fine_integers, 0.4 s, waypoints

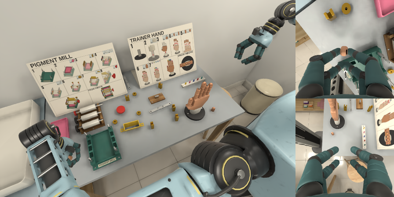R 403 -240 237, 1 50 -87, 100 -2 0, 26, tips 18 -21 131, 19 21 131, -19 21 131, -19 -21 131. L 351 626 79, 0 0 -100, 87 -49 0, 11, tips 19 12 130, 19 -15 130, -19 -5 130, -19 5 130. Base. Camera 60 401 676, 57 -23 -79, -41 -91 -3
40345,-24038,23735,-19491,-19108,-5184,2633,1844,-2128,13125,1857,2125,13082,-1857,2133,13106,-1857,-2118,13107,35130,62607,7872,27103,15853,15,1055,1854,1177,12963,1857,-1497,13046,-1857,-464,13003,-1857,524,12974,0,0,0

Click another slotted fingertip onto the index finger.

40346,-24076,23728,-19488,-19103,-5201,2636,1844,-2115,13136,1857,2131,13077,-1857,2114,13121,-1857,-2141,13116,35136,51391,13557,30344,8242,-19,0,1854,-662,12079,1857,1470,11351,-1857,2267,11147,-1857,-2189,11132,7,-8,1
